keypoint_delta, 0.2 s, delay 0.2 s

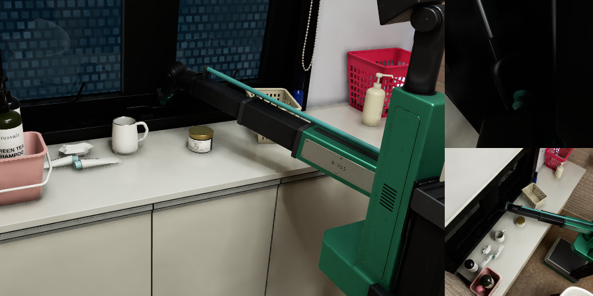R -183 678 1816, -27 80 54, -39 -60 70, 40. Camera 752, 2 42 91, 100 -6 0

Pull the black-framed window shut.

R519501465508508484505516489
